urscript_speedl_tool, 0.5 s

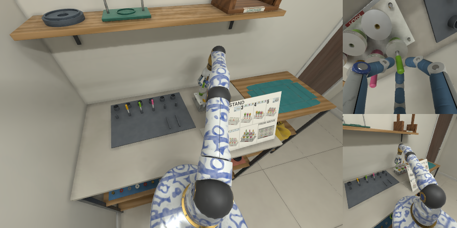R 225 602 771, -9 97 22, -67 -22 70, 23, tips 0 -20 146, 17 10 146, -17 10 147. Base. Head -14 50. Camera 763, 0 77 64, 100 0 0

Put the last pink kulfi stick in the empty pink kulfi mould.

speedl(in_tool([0.118, 0.071, -0.050, -0.03, -0.01, -0.09]), a=5)
rq_move(188)
set_thumb([0.000, -0.014, 0.001])
set_index([0.011, 0.005, 0.001])
set_middle([-0.011, 0.007, 0.000])
set_base([0.000, 0.000, 0.000])
set_head([0.00, 0.00])
